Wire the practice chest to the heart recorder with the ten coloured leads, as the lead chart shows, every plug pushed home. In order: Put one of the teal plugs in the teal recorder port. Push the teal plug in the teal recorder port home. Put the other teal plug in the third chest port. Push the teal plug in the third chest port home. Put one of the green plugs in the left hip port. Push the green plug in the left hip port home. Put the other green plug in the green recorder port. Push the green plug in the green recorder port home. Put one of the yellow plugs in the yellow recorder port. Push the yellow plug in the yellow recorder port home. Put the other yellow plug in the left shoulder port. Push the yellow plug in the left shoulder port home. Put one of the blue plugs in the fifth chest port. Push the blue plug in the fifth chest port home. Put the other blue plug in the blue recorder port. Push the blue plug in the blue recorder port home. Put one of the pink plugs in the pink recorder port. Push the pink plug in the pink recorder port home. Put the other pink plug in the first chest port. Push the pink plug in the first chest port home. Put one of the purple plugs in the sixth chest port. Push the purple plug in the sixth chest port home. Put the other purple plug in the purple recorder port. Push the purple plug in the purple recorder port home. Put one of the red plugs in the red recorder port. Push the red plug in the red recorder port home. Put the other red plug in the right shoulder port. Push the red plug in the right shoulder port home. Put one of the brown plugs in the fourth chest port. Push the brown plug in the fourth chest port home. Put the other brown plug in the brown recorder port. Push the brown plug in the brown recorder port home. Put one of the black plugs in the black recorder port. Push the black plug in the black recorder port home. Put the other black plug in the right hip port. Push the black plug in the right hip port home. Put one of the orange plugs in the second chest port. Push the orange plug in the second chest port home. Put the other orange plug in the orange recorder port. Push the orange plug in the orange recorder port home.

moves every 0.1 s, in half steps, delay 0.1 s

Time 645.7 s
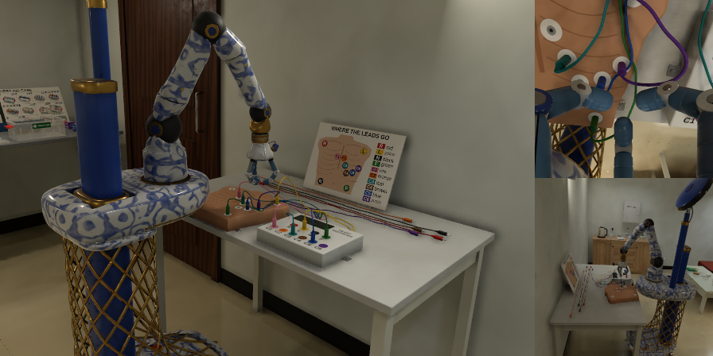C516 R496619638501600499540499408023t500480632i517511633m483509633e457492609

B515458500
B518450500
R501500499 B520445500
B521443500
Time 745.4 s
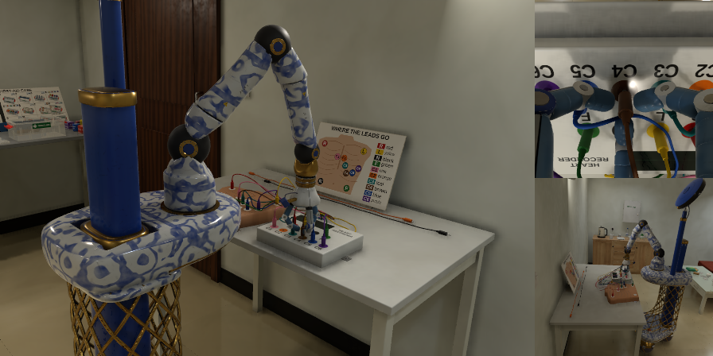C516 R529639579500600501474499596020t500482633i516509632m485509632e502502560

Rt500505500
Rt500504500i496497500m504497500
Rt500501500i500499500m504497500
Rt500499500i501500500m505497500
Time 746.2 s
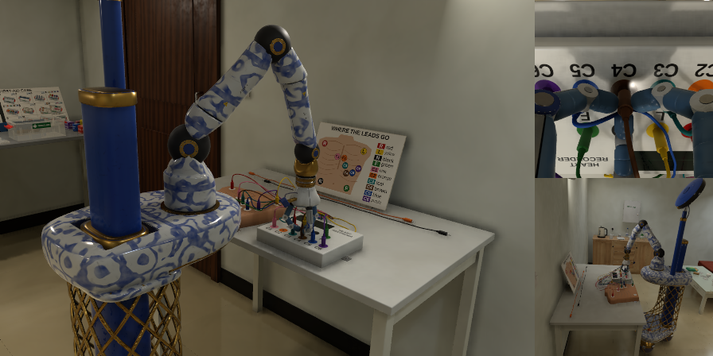C516 R529639579500600500474500596011t500486633i514508633m491505634e502502560

Rt500507496i490495494m509495492
Rt500514491i482490486m517490484
Rt500518486i477487479m522487476
Rt500517487i478487480m522487478
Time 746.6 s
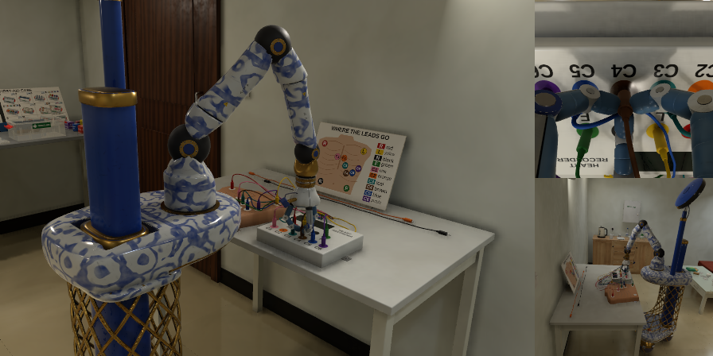C516 R529639579500600500474500596007t500488632i512507632m493504632e502502560

hold
R500504500
R500508500
R499512499
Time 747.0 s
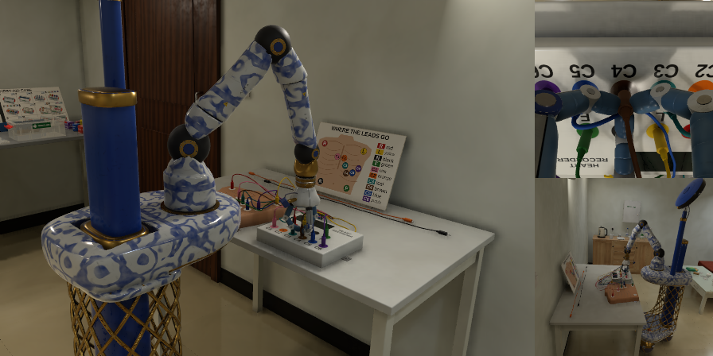C516 R529639579500600500474500596007t500488632i512507632m493505632e502502560

R499516499
R500520500
R499522499
R499520499
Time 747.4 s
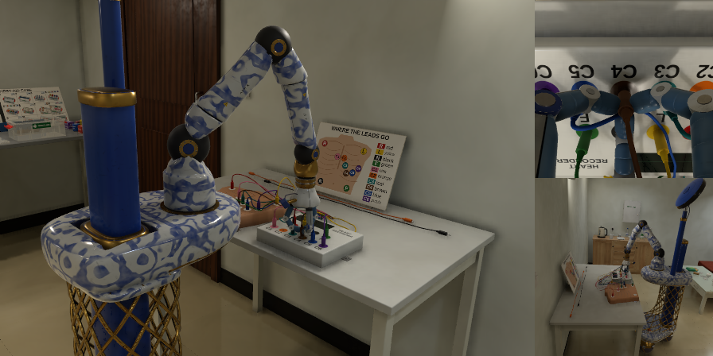C516 R529640579500600500474500596007t500488632i513507632m493505631e503502560

hold
R499518499
Rt500517488m520487482
R499514499t500512491i483490486m514491488
R499510499t500501497i494497495m500499497
Rt500493501i503502500m490505502
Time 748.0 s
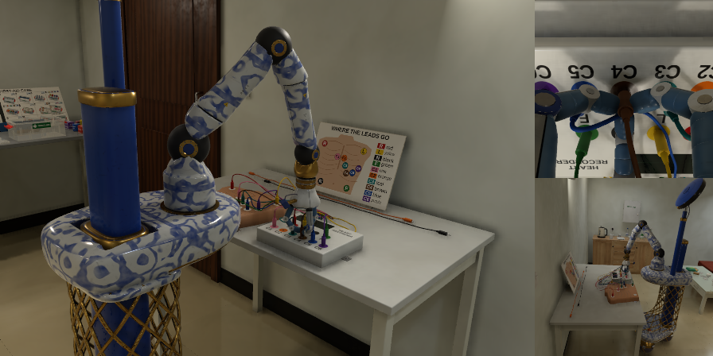C516 R530640579500600500474500596007t500487632i513507632m494504630e503503560

Rt500492501i505503501m488506503
Rt500492502i506503502m488507504
Rt500497501m492505503
Ri501501501m498502501
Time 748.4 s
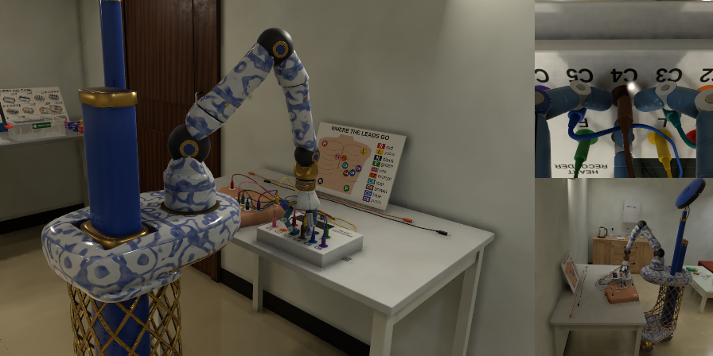C516 R529641579500600500474500596025t500479632i517510632m482510633e504504561

Rt500501500m501500500
R500498500t500502500i498499500m503498499
R499492499t500503499i497498498m503498498
R497488500t500506497i493496495m507496495
Rt500501499i498499499m502499499
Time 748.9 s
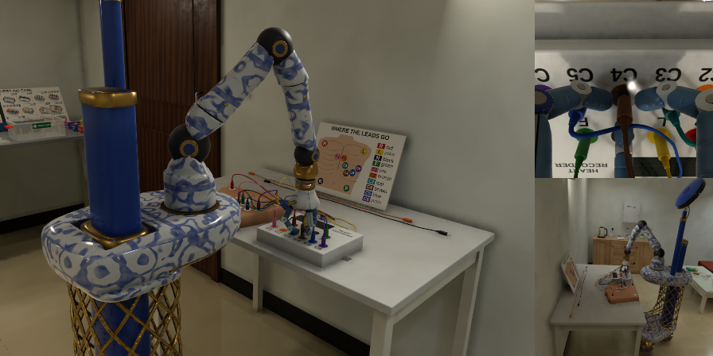C516 R529641579500600500474500596023t500481633i516510632m483510633e503503560

Rt500503498i495497497m506497497
R501500499t500500502i501500503m499500503
Rt500503501i498499502m502499502
Rt500503502m502499503
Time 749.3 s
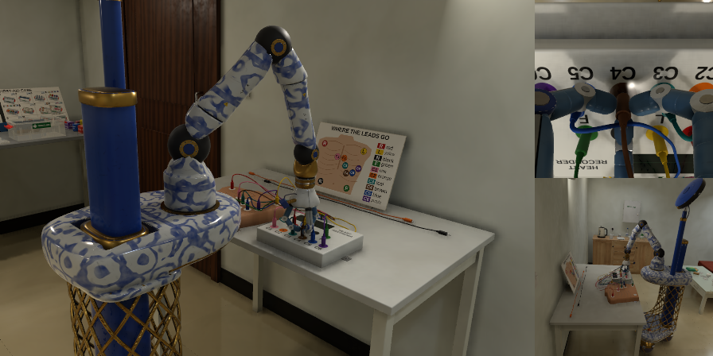C516 R529640579500600500474500596013t500484631i512507630m487507630e503502560

Rt500504501i497498501m504498501
Rt500504500i496498500m504498500
Rt500501500i499500500m501499499
Rt500508495i490494493m511494492
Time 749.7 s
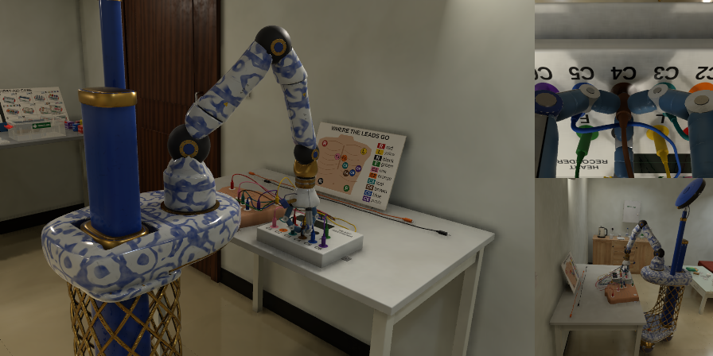C516 R529640579500600500474500596009t500488633i511507633m489507633e503502560

Rt500515489i482489484m519489483
Rt500519485i477486477m524486476
Rm523486477
hold
R500502500
R500506500
R500510500
R500514500
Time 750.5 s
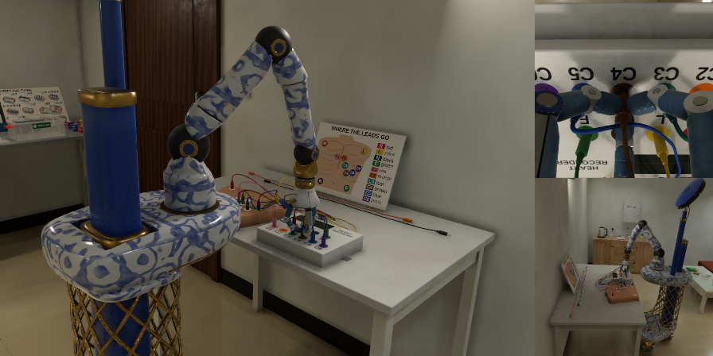C516 R529640579500600500474500596007t500489632i510506632m490506632e503502560

R500516500
R500516500
R500512500
hold
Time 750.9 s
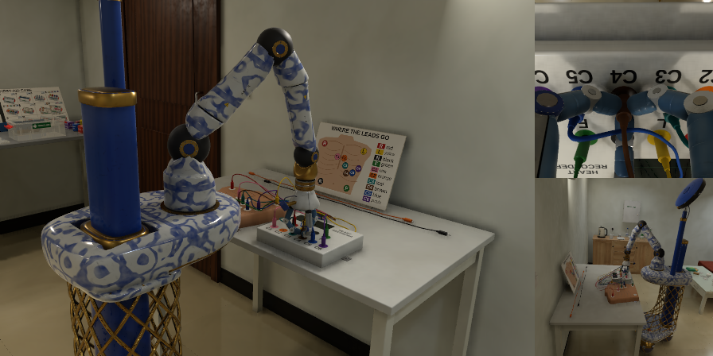C516 R529641579500600500474500597007t500489632i510506632m490506632e504503561

hold
Rm523486478
R500506500t500512491i483490485m517490485
R500502500t500501497i496497495m504497495
Rt500492500i506503500m494503500
Rt500491501i508504501m492504501
R500498500t500491502i509505502m491504502
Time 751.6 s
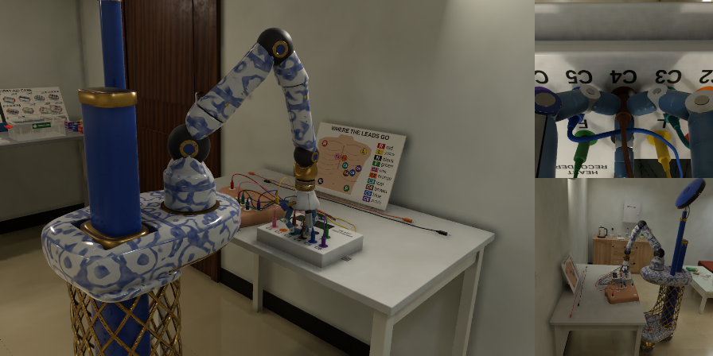C516 R529642579500600500474500596009t500487631i511506631m489507631e504504561

Rt500496501i505503501m495502501
Rt500499500i501501500m499501500
Rt500501500
R500498500m501500500
R500482500
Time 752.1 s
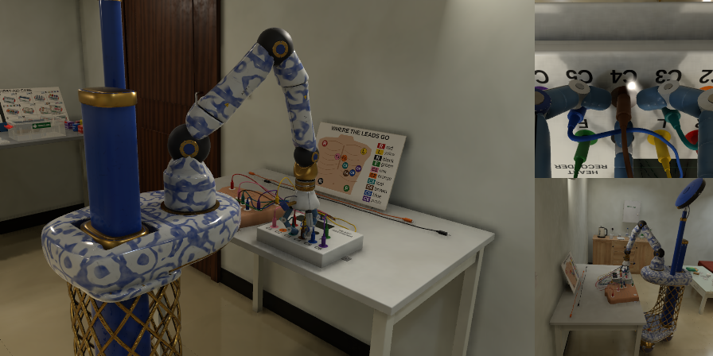C516 R529642579500600500474500596026t500479633i518511633m482510633e504503561

R500462500
R499444499
R499432501
R500432500
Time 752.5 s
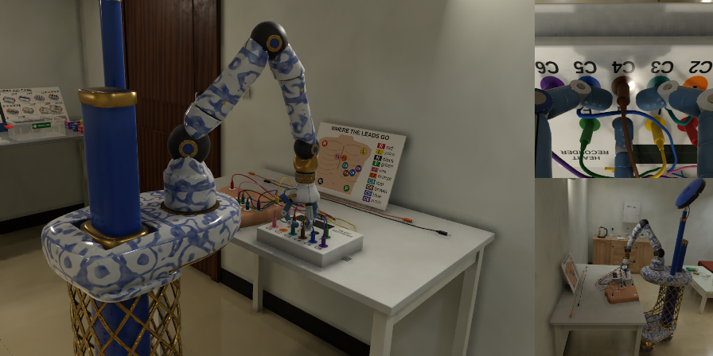C516 R529634579500600500474500596025t500480633i518511632m483510633e498499558

R500440500
R500452500
R500464500
R500482500
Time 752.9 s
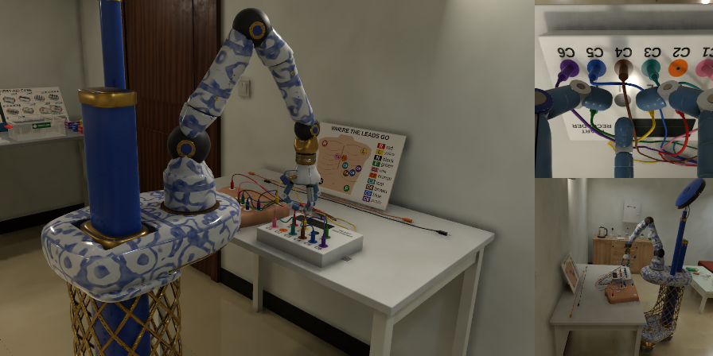C516 R529622579501600500474500596025t500480633i518510632m483510633e488492554

hold
R503500500
hold
hold
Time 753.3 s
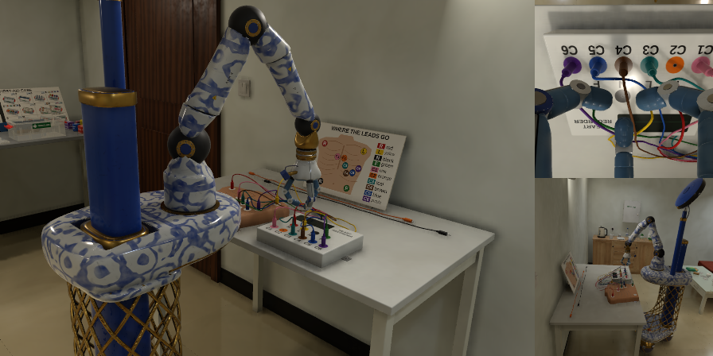C516 R529619579500600500474500596025t500480633i518511632m483510633e486491553

B504499500
B512496500
B521493500
B528490500
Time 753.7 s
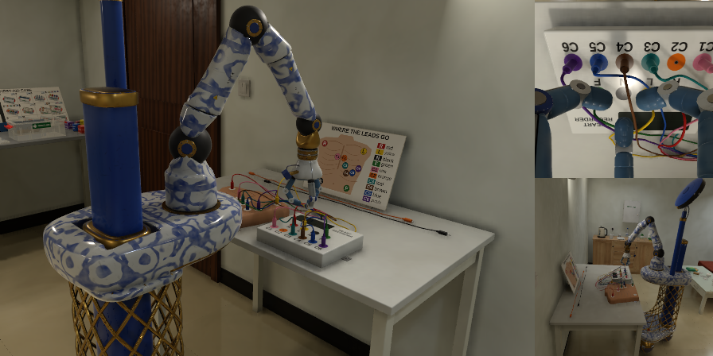C516 R531618580500600500474500596025t500480633i518510632m483510633e489491554

B534488500
B538487499
B541486499
B543485500
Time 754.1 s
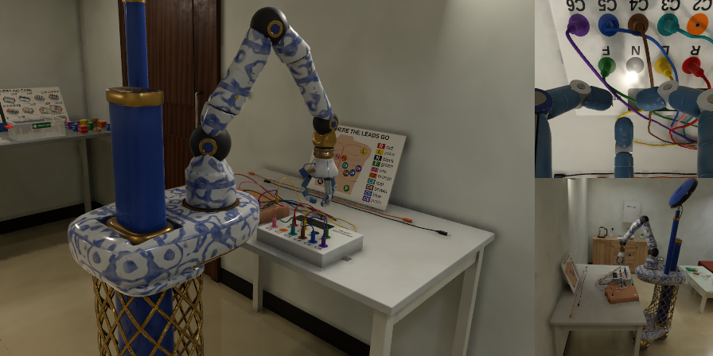C516 R545619586500600500474500596025t500480633i518510632m483510633e502491561

B542485500
B538487500
B533489500
R497498500 B528490500
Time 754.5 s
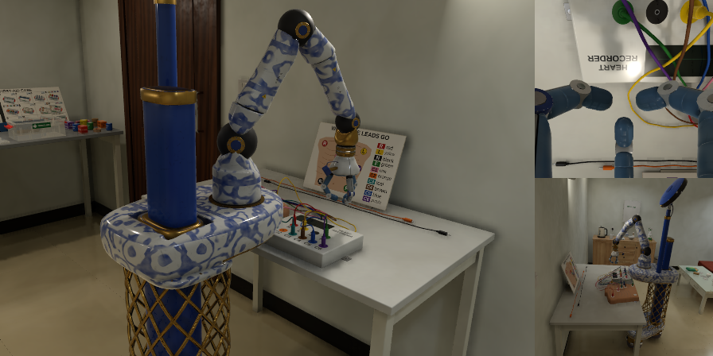C516 R562619595500600500474500596025t500480633i518510632m483510633e519491569

B520493500
B511496499
hold
hold
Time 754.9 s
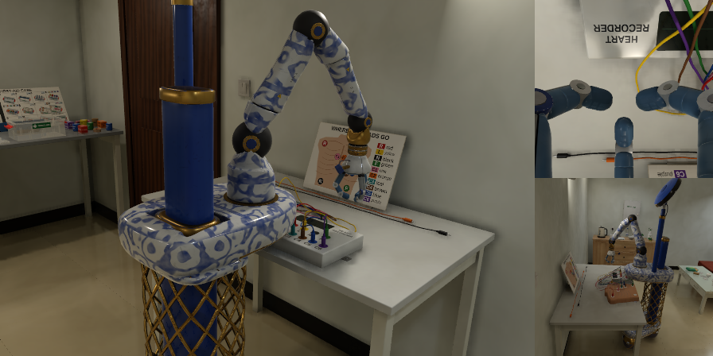C516 R570619599500600500474500597025t500480633i518511632m483510633e527491574

hold
hold
R523500509496496499500
R547500519492492497500
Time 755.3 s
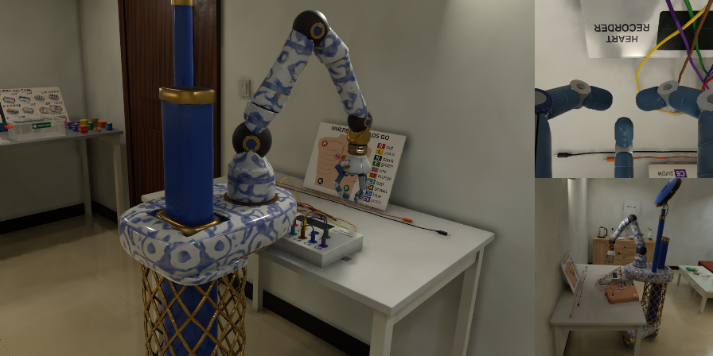C516 R570619599500600500474500597025t500480633i518510632m483510633e527491574

R568500529486488497500
R583500533482484493500
R594500539480482491500
R599500540480482491500
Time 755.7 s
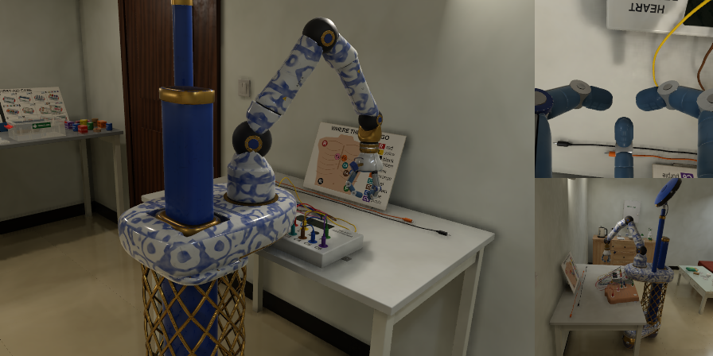C516 R584619604503600491466510593025t500480633i518511632m483510633e536497579

R600500542480482489500
R600504542480480486500
R597514542480480486500
R596526540480480486500
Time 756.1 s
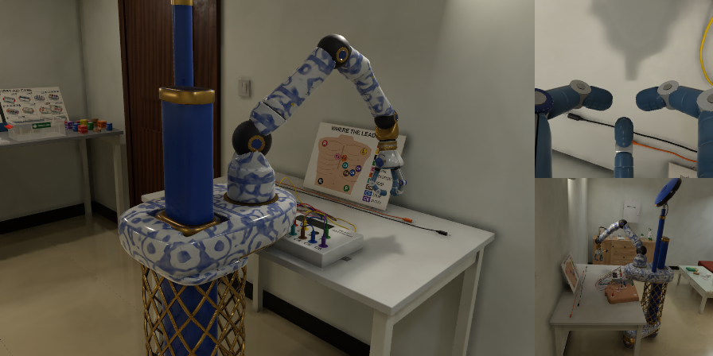C516 R606619613511597478454525585025t500480633i518511632m483510633e547507590

R593538538480480486500
R587550537482480484500
R582558535483480483500
R578560533483480483500
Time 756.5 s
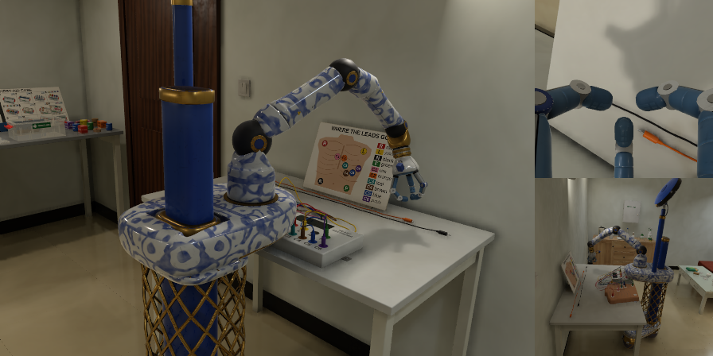C516 R624625620521592468446539575025t500480633i518511632m483510633e556525602

R569556530485482484500
R561548525489484486500
R547538519493488487500
R532528513494492491500
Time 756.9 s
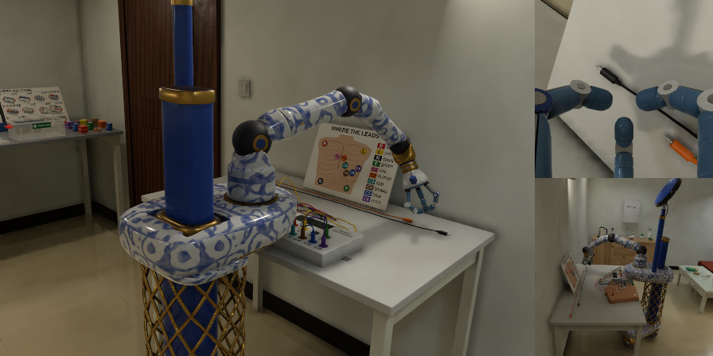C516 R641639627536585461441553561025t500480633i518511632m483510633e561545611

R517514509497494494500
R506504503
hold
hold
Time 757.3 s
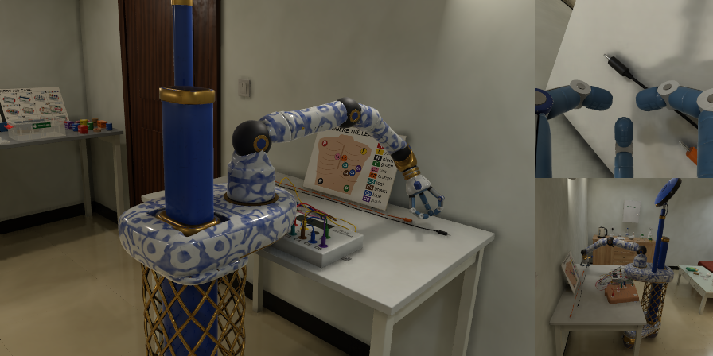C516 R646643629541582460441557557025t500480633i518511632m483510633e562552613

hold
hold
R501500499
hold
R501500499
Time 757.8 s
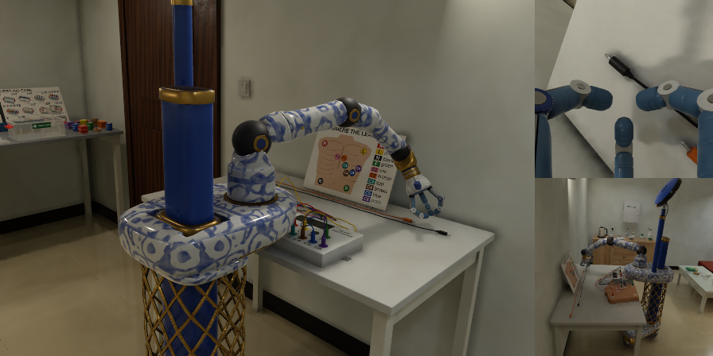C516 R646643628541582460441557557025t500480633i518511632m483510633e562552613

hold
R500498500
hold
R507504493
R517516478
R529528463
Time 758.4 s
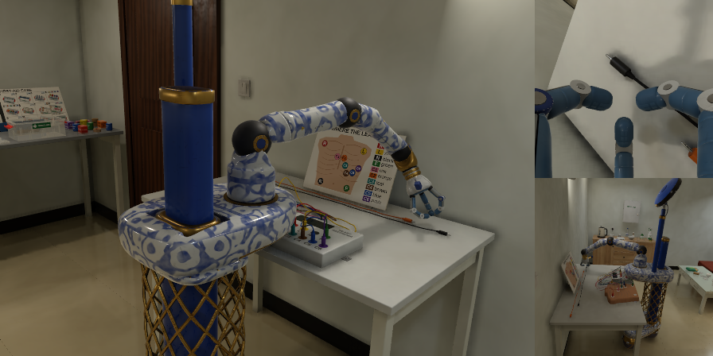C516 R647643628541582460441557557025t500480633i518511632m483510633e562552613

R533536456
R530534462
R517528478
R506522492
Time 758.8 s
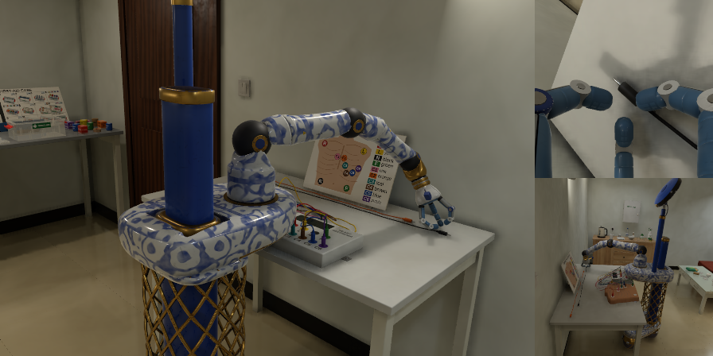C516 R653649620541582460441557557025t500480633i518511632m483510633e565560609

R500520500
R499514501
R500506500
hold
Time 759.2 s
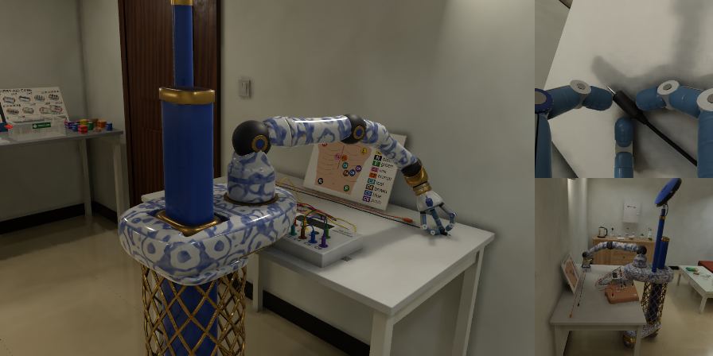C516 R654654619541582460441557557025t500480633i518510632m483510633e566564609

hold
R500502497499496499500t500505500i496498501m505497500
R500504497499494499500
R499506499500494500500t500505500
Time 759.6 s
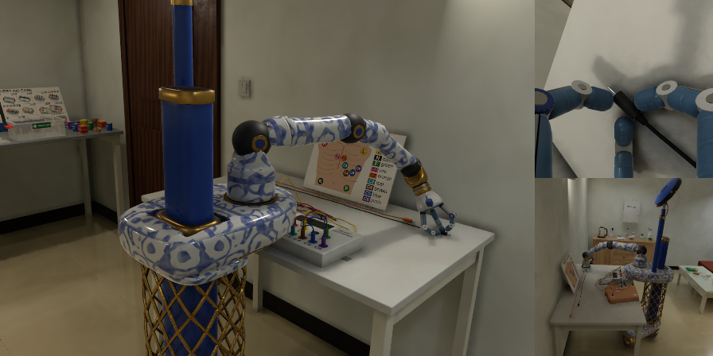C516 R654654618542582461440558556020t500482633i516509633m484509633e566563609

R501506499t500504500i495498500m505498500
R501506499500500500500t500504500i495498500m505498500
Rt500502500i499501500m501500500
R500498500t500501498i497500497m503499497
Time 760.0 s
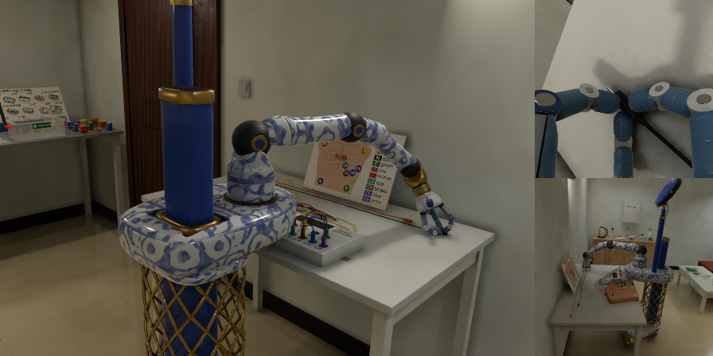C516 R654654618543582461439558555011t500487633i513506633m488506634e566562608

R500486500t500502498i495499496m505498496
R499464499m505498496
R496444499t500501499
R496422499
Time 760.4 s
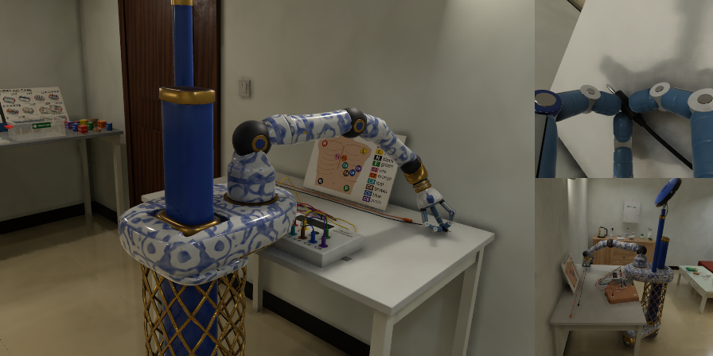C516 R654651618543582461439558555010t500488631i513506632m488506632e565559608

R496406499m505498496
R493402499i494498497
R493408499
R496424499m506499497
